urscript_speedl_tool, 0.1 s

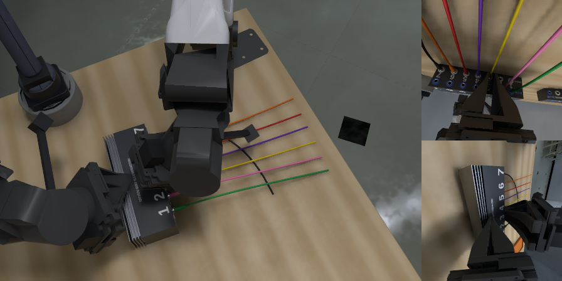R -155 585 226, 62 72 32, 63 -69 35, 0. L -82 621 229, -51 84 -19, 34 -1 -94, 12. Camera 643, -4 90 44, 100 4 0

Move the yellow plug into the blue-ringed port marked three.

speedl(in_tool([0.000, 0.000, 0.000, 0.00, 0.00, 0.00]), a=5) # right
rq_move(255) # right
speedl(in_tool([0.000, 0.000, 0.000, 0.00, 0.00, 0.00]), a=5) # left
rq_move(255) # left
